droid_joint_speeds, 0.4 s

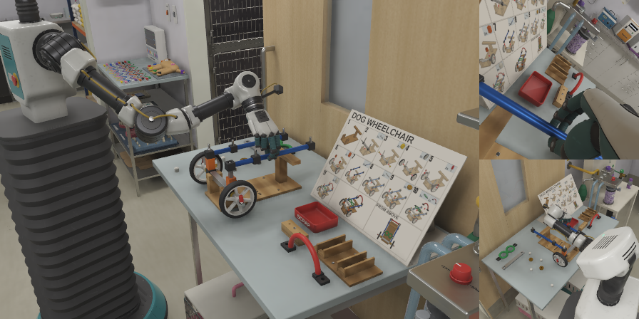R joints 27 43 72 -1 -101 86, 407 -647 162, 2 -3 -100, -28 -96 2, 11, tips 15 34 124, 23 59 125, 6 60 125, -10 43 56, -22 42 51. Torso joints 436. Base. Camera -462 -1568 734, 57 70 -42, 76 -65 -5

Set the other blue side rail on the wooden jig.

[-0.02, -0.01, -0.01, 0.00, 0.02, 0.02, 1.00, 0.000, 0.000, 0.000, 0.000, 0.000, 0.000, 0.000, 0.000, 0.000, 0.000, 0.000, 0.000, 0.000, 0.000, 0.000, 0.000, 0.000, 0.000, 0.000]
